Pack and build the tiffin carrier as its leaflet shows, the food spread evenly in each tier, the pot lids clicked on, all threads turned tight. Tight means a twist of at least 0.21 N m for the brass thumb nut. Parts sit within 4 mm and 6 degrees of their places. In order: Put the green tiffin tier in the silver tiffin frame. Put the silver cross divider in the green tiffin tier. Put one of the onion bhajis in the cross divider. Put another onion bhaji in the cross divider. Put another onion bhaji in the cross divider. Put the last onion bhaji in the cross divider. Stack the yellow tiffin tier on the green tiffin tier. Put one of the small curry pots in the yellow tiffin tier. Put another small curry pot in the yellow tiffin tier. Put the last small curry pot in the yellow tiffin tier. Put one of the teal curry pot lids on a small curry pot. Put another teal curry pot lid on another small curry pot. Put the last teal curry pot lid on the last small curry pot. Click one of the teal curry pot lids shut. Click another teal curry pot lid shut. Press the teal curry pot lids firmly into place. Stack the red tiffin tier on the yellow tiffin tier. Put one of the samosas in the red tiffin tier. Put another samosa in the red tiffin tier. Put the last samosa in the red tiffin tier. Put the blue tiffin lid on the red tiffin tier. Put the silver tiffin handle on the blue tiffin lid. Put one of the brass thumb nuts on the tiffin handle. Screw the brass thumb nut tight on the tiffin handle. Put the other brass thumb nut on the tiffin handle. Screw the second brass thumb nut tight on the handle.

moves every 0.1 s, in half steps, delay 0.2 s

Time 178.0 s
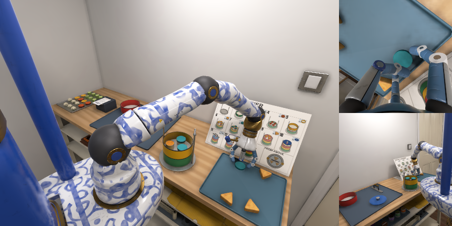C530 R583659396484596476554529579053t500523616i535520647m465520646e527559384

Ri494497500m506497500
Rt500500498i494497500m507496499
hold
Rt500499499m503498500
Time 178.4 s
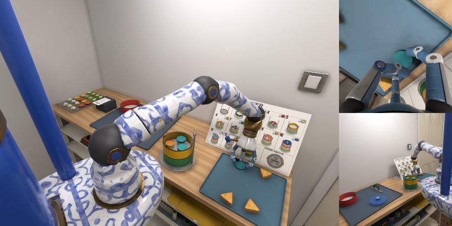C530 R583659396484596476554529579043t500523614i529516647m471517647e527559384

Rt500499499i496498500m504498500
Rt500500499i494497499m506498500
Rt500500498i492497499m508497499
Rt500501498i490497498m509497498
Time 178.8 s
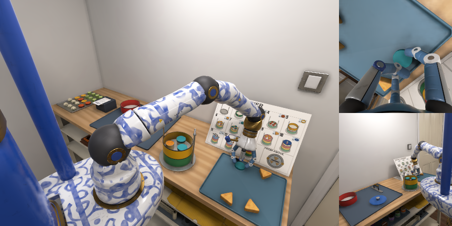C530 R583659396484596476554529579039t500522612i527514647m473514647e527559384

Ri489499497m510498497
Ri489501497m510500497
R499496498
R498474499
R496446501
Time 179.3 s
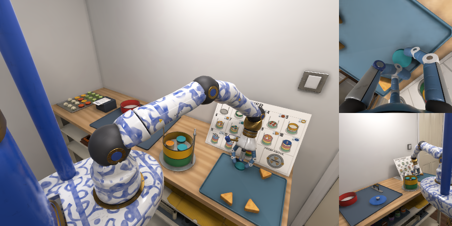C530 R583659395484596476554529579040t500523610i526515648m473514648e527559384

R488418503500504500500
R478400504500508500500
R468396505500512500500
R460398507500514500500
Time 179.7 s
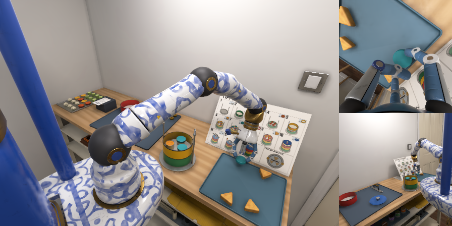C530 R582646396484596477555528578040t500523610i526515648m473514648e525552383

R451404510500518500500
R441408511502520499500
R433416513502524499500
R425422515502528499500
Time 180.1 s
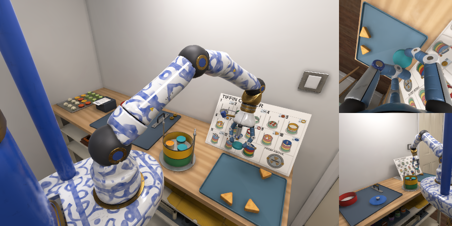C530 R573625398483596479564527572040t500523610i526516648m473514648e516535381

R417430515501530502500
R409436516501532502500
R404448519501534502500
R402460520501536502500
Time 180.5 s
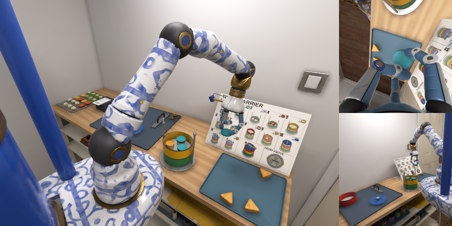C530 R555608402480597485579525556040t500523610i526516648m473514648e499517376

R402472520501536504500
R400480520501536504500
R400490520501536504500
R401498518499536504500
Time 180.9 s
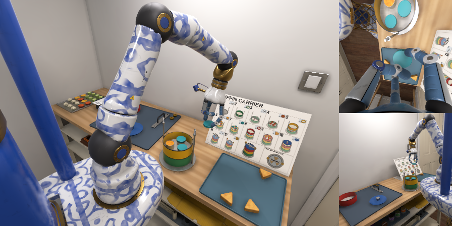C530 R534602406477597491590525535040t500523610i526516648m473514648e486508371

R402510520499536504500
R404524519499536504500
R411546517499532504500
R423566514499528504500
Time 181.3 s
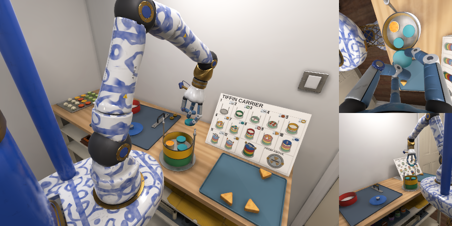C530 R514604411474596497596526511040t500523610i526516648m473514648e476503365

R443580510501520504500
R462584507501514502500
R480572504
R492554500
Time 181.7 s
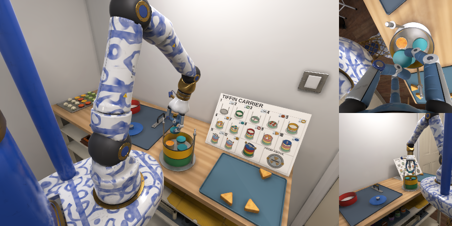C530 R501619414471596501596529496040t500523610i526516648m473514648e476504369

R498528499502502499500
hold
hold
hold
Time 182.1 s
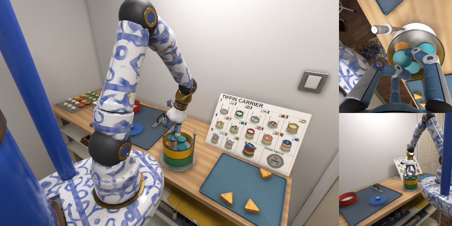C530 R500627414471596502596529494040t500523610i526516648m473514648e479506373

R493510506501500502500
R486522510
R484530511501500502500
R487532506
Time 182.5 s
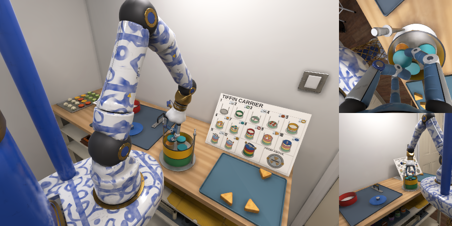C530 R499628414471596502595529494040t500523610i526516648m473514648e479507373

R494530502e505514524
R500526500
R500514500
hold
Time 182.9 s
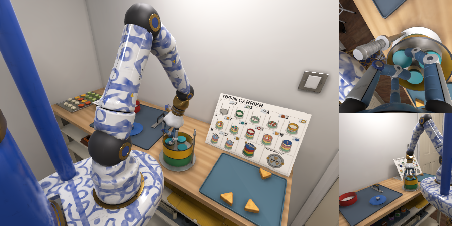C530 R496635416470595502595530494040t500523610i526516648m473514648e480509378

hold
R500500500
Rt500500505i507504500m493504500
Rt500500506i506504500m494504500
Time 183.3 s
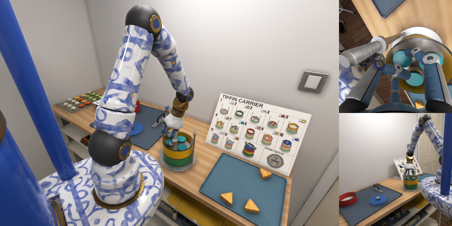C530 R496636416470595502595530494040t500523610i526516648m473514648e481510379

Ri507503500m493503500
Ri507503500m494503500
Ri505502499m496503499
Rt500500499
